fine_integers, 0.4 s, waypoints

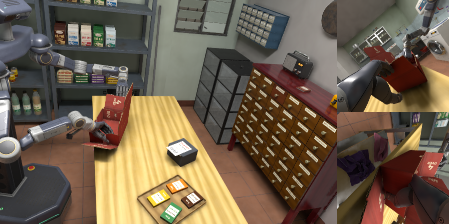R 556 -90 848, 76 -3 -64, -16 96 -23, 0, tips 22 40 124, 19 52 126, 4 47 122, -11 45 120, -27 49 110. L 542 215 932, 10 -61 -78, -12 77 -62, 65, tips 15 -7 125, 21 -87 125, 4 -87 125, -13 -87 122, -27 -89 109. Base. Camera 809 -1178 1727, 3 86 -51, 99 5 15
55626,-9038,84762,-3108,22570,-1837,0,2191,4004,12359,1916,5188,12588,439,4659,12247,-1141,4534,11967,-2731,4895,10952,54193,21497,93163,-2260,29114,-10151,6480,1495,-713,12476,2137,-8707,12524,426,-8679,12524,-1268,-8690,12194,-2747,-8902,10928,0,0,0

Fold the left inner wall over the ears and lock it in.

55651,-9090,84544,-3088,22478,-1837,0,2085,6294,11273,1946,3565,11886,488,4079,11884,-1141,4543,11970,-2703,4957,10946,53909,19664,93625,-1358,29165,-10622,6474,1502,-715,12479,2141,-8686,12525,370,-8702,12522,-1264,-8709,12195,-2744,-8903,10950,0,1,3
